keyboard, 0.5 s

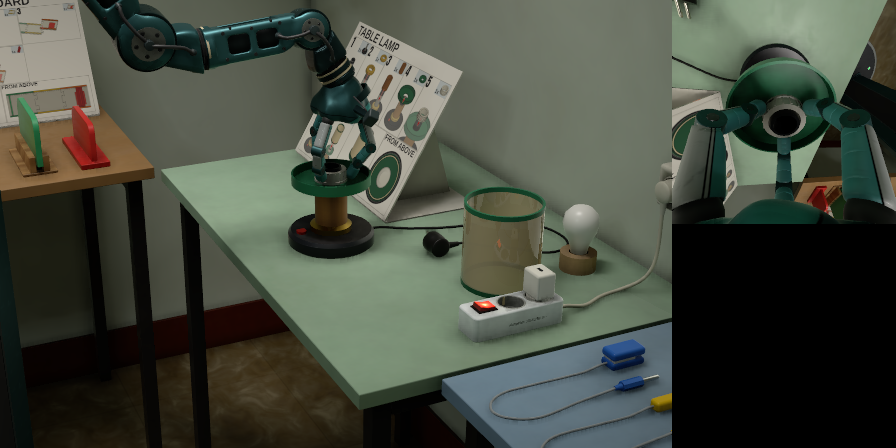R -9 668 1780, -13 99 -1, -99 -13 -4, 51, tips 0 -33 153, 30 17 153, -30 17 153. Base. Camera 1605, 0 40 92, 100 0 0

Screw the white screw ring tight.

> s1 e48 j1 x18 thumb 0 18 -7 index -22 -13 -10 middle 22 -13 -10
